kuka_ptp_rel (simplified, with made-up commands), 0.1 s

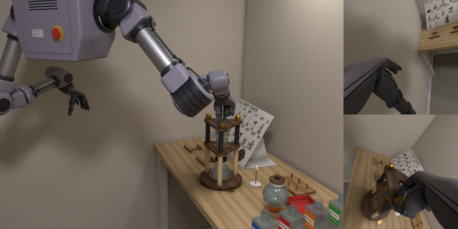R joints -21 46 120 31 -56 18, 403 -412 305, 0 -1 -100, 99 10 -1, 17, tips 16 31 124, 22 61 125, 5 64 125, -12 42 57, -27 39 52. L joints -27 14 133 7 -68 10, 333 306 291, 0 -1 -100, -100 1 0, 96, tips 15 12 123, 26 -105 124, 5 -106 125, -16 -106 122, -40 -102 103. Torso joints 779. Base. Camera -827 -835 706, 85 45 -27, 47 -88 -1

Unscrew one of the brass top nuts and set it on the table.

R: PTP_REL {A1 1.79, A2 2.50, A3 -1.99, A4 10.89, A5 -0.60, A6 -14.07}
R: GRIP(2.5)
R: SET_ring({ring_x -0.2, ring_y 1.6, ring_z -1.4})
